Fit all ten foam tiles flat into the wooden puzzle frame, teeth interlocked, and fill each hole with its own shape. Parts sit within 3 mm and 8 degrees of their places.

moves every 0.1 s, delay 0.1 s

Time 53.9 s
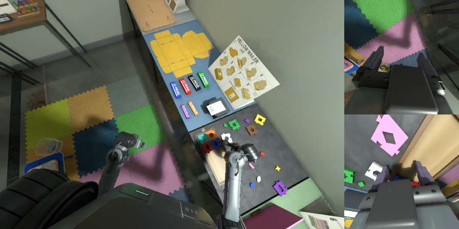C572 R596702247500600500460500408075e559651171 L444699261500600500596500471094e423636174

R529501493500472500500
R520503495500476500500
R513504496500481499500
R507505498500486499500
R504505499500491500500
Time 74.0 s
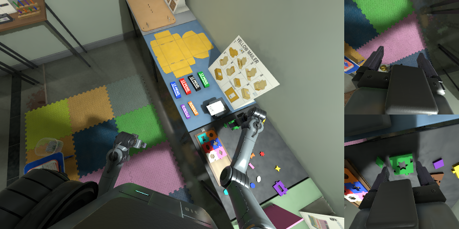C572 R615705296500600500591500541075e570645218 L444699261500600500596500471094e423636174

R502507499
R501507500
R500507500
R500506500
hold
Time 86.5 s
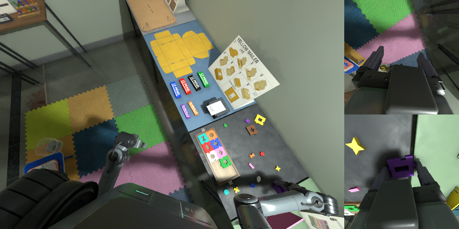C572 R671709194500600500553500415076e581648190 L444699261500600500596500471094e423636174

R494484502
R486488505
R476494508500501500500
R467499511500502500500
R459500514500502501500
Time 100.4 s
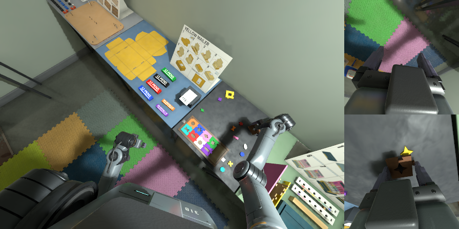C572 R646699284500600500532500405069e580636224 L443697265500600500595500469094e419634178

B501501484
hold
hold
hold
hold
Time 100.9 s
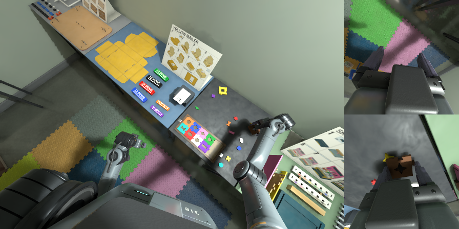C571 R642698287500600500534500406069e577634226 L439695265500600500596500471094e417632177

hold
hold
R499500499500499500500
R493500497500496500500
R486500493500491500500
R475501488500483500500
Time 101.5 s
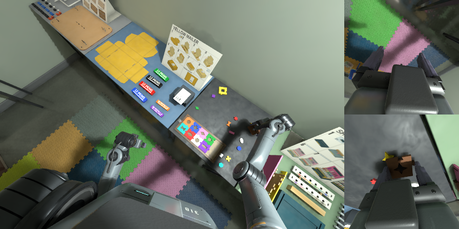C571 R641698286500600500536500407069e577635225 L440695265500600500596500471094e417632177

R466501483500477500500
R458501478500472500500
R453501476500468501500
R450501475500466501500
R450500475500466500500
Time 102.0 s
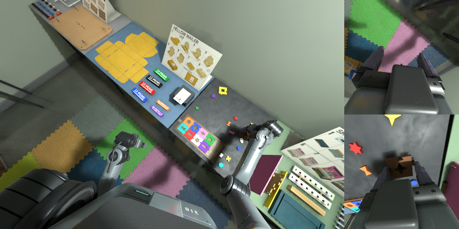C571 R621698277501600500574500433069e563645208 L439695265500600500596500471094e417632177

R451500475499467500500
R451501475499467501500
R451501475500466501500
R451500475500466501500
R451500475499467500500
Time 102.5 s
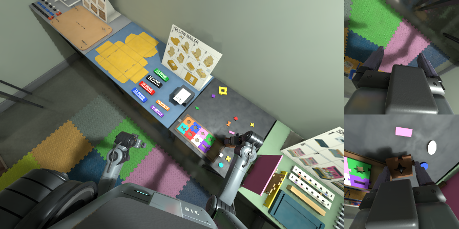C571 R594698263501600500600500492069e545649187 L439695265500600500596500471094e417632177

R452501477500467500500
R460501480500467501500
R468501484500468501500
R477503489500472500500
R485504492500478500500
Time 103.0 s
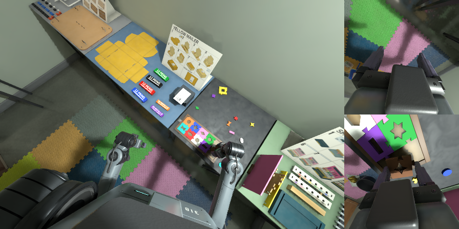C571 R570698251500600500584500554069e534645168 L439695265500600500596500471094e417632177

R491504496500484501500
R495504498500490501500
R498503499500495500500
hold
hold
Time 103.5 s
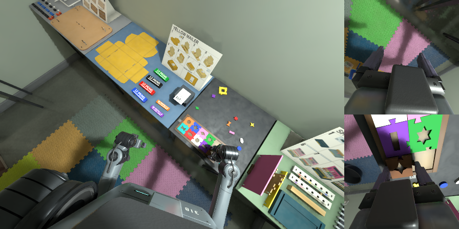C571 R565700249500600500567500575069e532644165 L439695265500600500596500471094e417632177

hold
hold
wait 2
R500501501
R500502501
R501502500
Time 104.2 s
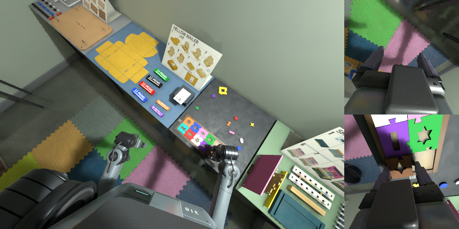C571 R565700249500600500567500575069e533644165 L439695265500600500596500471094e417632177

R501502500
R500503500
R499503500
hold
hold
R499500500
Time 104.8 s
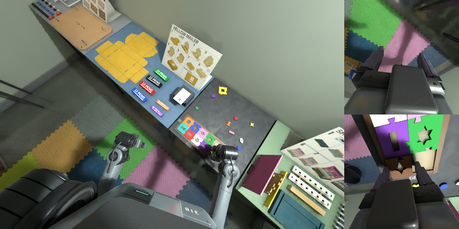C571 R565701249500600501567500575069e532644165 L440695265500600500596500471094e417632177

R500498500
R500497500
hold
hold
hold
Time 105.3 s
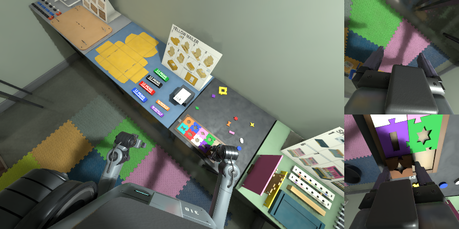C571 R565700249500600500567500575069e533644165 L439695265500600500596500471094e417632177

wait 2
R500501500
R500502500
R500502500
R500502500
R500503500
hold
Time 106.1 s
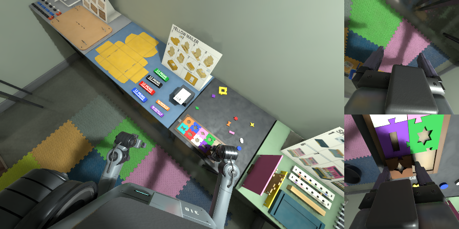C571 R565702249500600500567500575069e533644165 L439695265500600500596500471094e417632177

hold
hold
R500504500
R500507499500500500514
R500505500500500500505
R500501500
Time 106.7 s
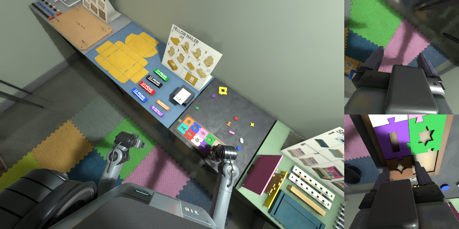C571 R565703249500600500567500575069e534644165 L439695265500600500596500471094e417632177

hold
R500500500
hold
hold
hold
R500494500500500500466
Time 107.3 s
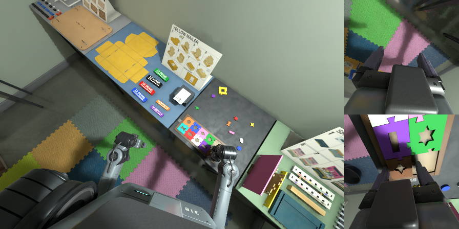C571 R565704249500600500567500575074e534644165 L439695265500600500596500471094e417632177

R501488500
R507487501500501500500
R515488502
R526492504500502500500
R536498506499504500500
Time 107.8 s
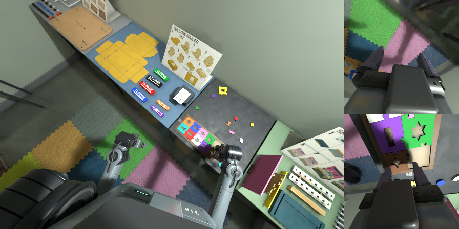C571 R570698250500600500567500574051e531644167 L439695265500600500596500471094e417632177

R545500508499505500500
R552499508500505499500
R553499508500505499500
R552500507500505499500
R545500507500505499500
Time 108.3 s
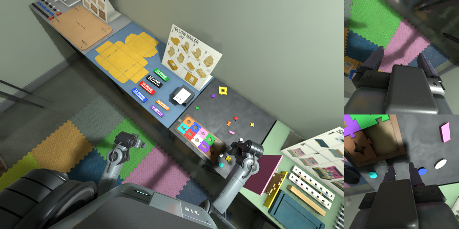C571 R596698253500600500574500567040e536648184 L439695265500600500596500471094e417632177

R536501505500504500500
R525503503500504500500
R516504502500504499500
R510505501
R506505501500501500500
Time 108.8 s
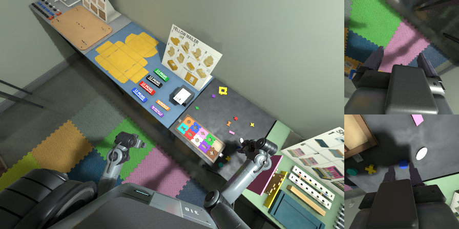C571 R612700255500600500579500561040e546649194 L439695265500600500596500471094e417632177

R502503501500501500500
R500501500
hold
hold
R500506500500496500500
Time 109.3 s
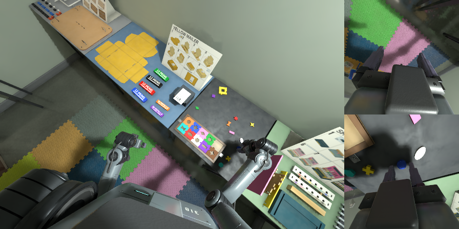C571 R613700256500600500580500561040e547649194 L439695265500600500596500471094e417632177

R500511500500493500500
R500511499
R500508499
hold
hold
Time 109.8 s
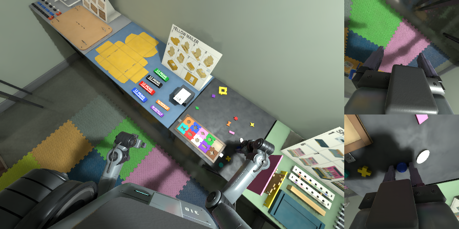C571 R612705255500600500576500565040e547649193 L439695265500600500596500471094e417632177

R500500501500499500480
hold
hold
hold
hold
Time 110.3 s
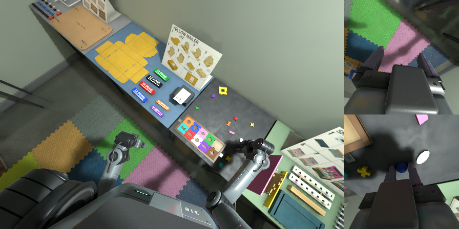C571 R612705256500600500575500566028e548649194 L439695265500600500596500471094e417632177

hold
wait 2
R500492500500500500490
R499484500
R494483503
R487487507
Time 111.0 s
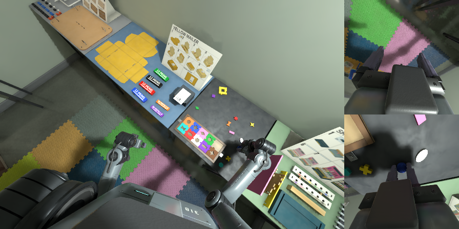C571 R612701256500600500575500566027e547649194 L439695265500600500596500471094e417632177

R476493513
R466498518
R459500523
R455501525
R453501526
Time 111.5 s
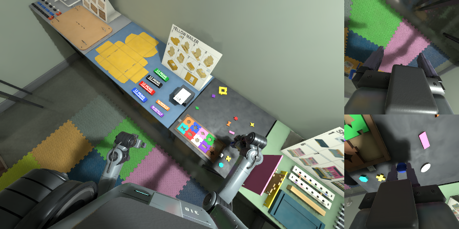C571 R595698265500600499575500566027e544649191 L439695265500600500596500471094e417632177

R452500527
R452500526
R453500526
R453500527
R452499527
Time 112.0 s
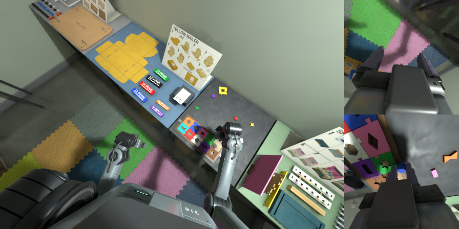C571 R571698278500600499575500566027e545649193 L439695265500600500596500471094e417632177

R452499526
R453500526
R453500526501499500500
R453500526
R460500522
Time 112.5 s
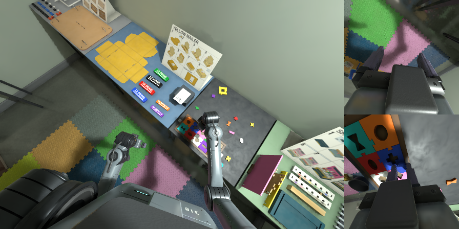C571 R545698293501600500575500566027e545648203 L439695265500600500596500471094e417632177

R469501517
R478502512
R485504508
R492505505
R495505502
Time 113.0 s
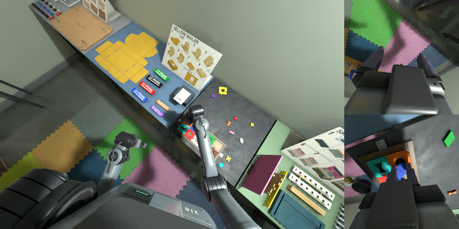C571 R529699302500600500575500567027e543645213 L439695265500600500596500471094e417632177

R498502501
hold
hold
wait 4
R500501500
R500503500
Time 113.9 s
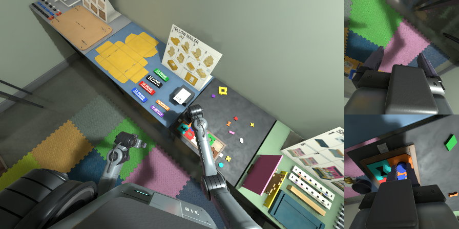C571 R528700303500600500575500567027e542645214 L439695265500600500596500471094e417632177

R500503500
R500502500
R500502500
R500502500
R500502500
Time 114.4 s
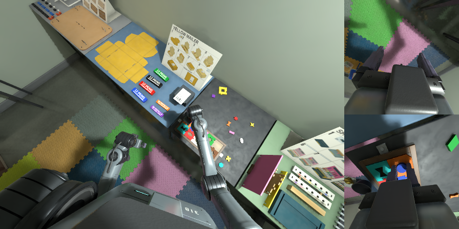C571 R528702303500600500575500567027e542645214 L439695265500600500596500471094e417632177

hold
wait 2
R500501500
R500503500500500500514
R500502500500500500505
hold
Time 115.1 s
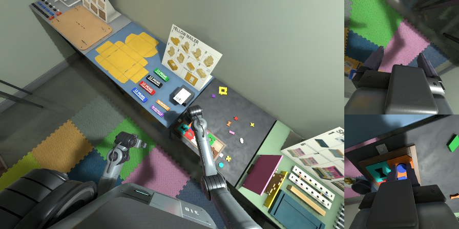C571 R528703303500600500575500567027e542645214 L439695265500600500596500471094e417632177

hold
hold
hold
hold
R500498500
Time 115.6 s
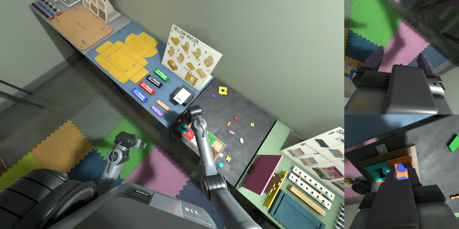C571 R528703303500600500575500567032e542645214 L439695265500600500596500471094e417632177

R500496500500500500480
R500497500
hold
hold
R500501500
R500503500
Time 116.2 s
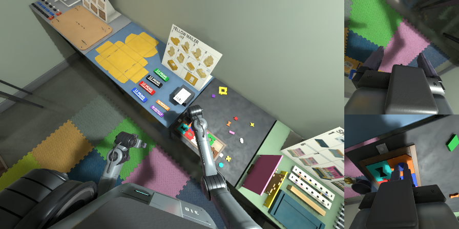C571 R528702303500600500575500567012e542645214 L439695265500600500596500471094e417632177

R500505500
hold
hold
R500496500500500500533
R501490500
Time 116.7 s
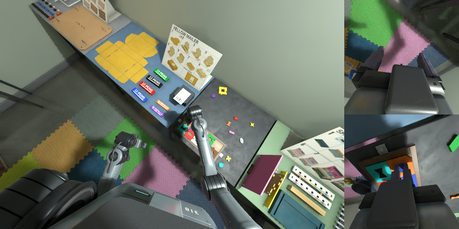C571 R528703303500600500575500567012e542645214 L439695265500600500596500471094e417632177

R507488500500499500500
R516489500
R528494499499498500500
R538498498500497500500
R547500497500496500500
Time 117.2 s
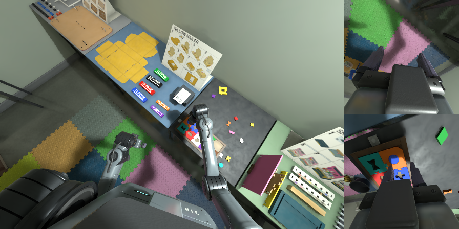C571 R537698303500600500573500569045e543645213 L439695265500600500596500471094e417632177

R553500497500495500500
R555500498500495500500
R555500499500496500500
R555500498500496500500
R556500498500496499500
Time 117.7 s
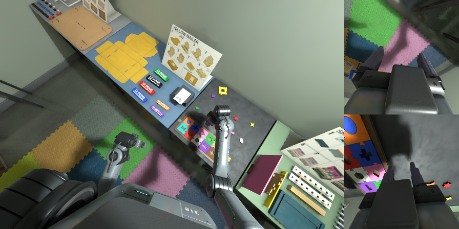C571 R566698301499600500567501575045e548646213 L439695265500600500596500471094e417632177

R556500498500496499500
R554500498500495500500
R546500498500495500500
R536501498500496499500
R525503499500497499500
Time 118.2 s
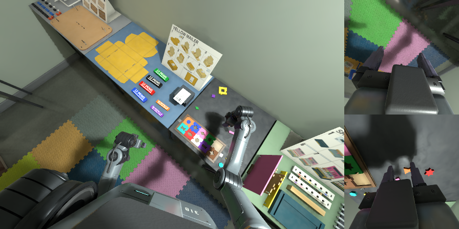C571 R594698300499600500560501580045e557643218 L440695265500600500596500471094e417632177

R517504499500497500500
R510505500500498500500
R506505500
R502503500500499500500
hold
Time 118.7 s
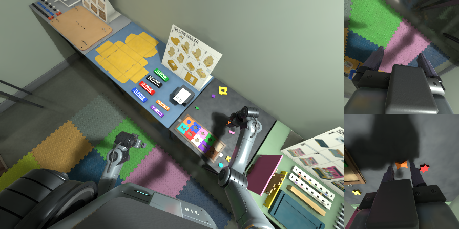C571 R602701299500600500556501583045e562642220 L439695265500600500596500471094e417632177

hold
hold
R500506500
R500511500
R500510500
R500507500
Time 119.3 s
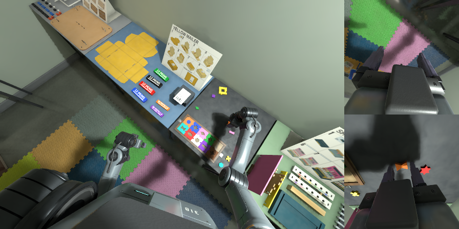C571 R602703299500600499556501583045e563642220 L439695265500600500596500471094e417632177

R500504500
hold
hold
R500500500501500499480
hold
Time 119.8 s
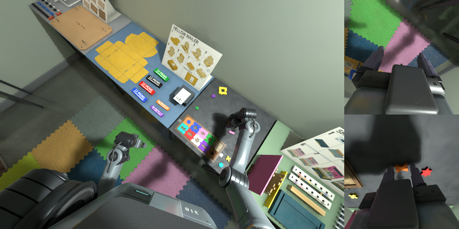C571 R602705300500600500556500583045e563642219 L439695265500600500596500471094e417632177

R500500499500500500500
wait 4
R500500500500500500490
hold
hold
R500492500
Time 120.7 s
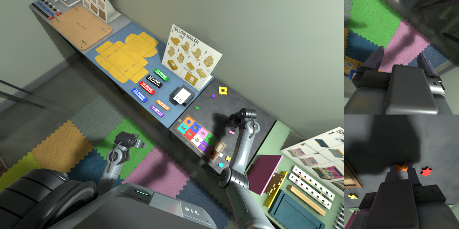C571 R602705299500600500556500583032e563642219 L439695265500600500596500471094e417632177

R499484500
R493483500500503500500
R485487499500508500500
R473494497499514500500
R462499495499519500500
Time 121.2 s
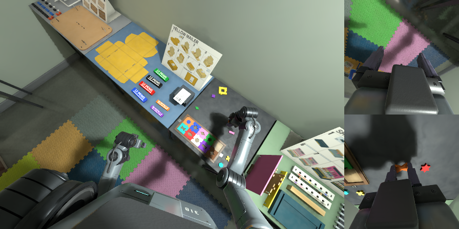C571 R598698299500600501561499579032e560643218 L439695265500600500596500471094e417632177

R453500495500523500500
R448500495500526501500
R445500494500528501500
R446500494500528500500
R447501494500527500500
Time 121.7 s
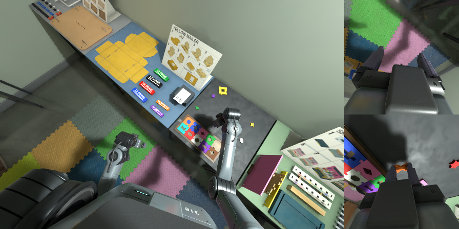C571 R572698297500600500590500544032e550646209 L439695265500600500596500471094e417632177

R447501495500527500500
R446500495500528501500
R446500495500528501500
R445500494500528500500
R447500494500528500500
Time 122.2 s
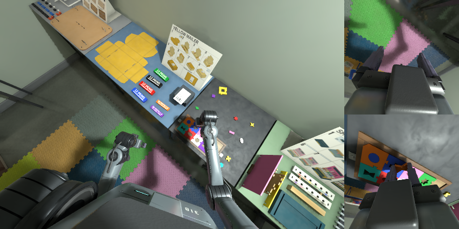C571 R542698294500600500600500492032e547648204 L439695265500600500596500471094e417632177

R455500496500528501500
R465501497500527501500
R475502498500523500500
R483504498500518500500
R490504499500512501500
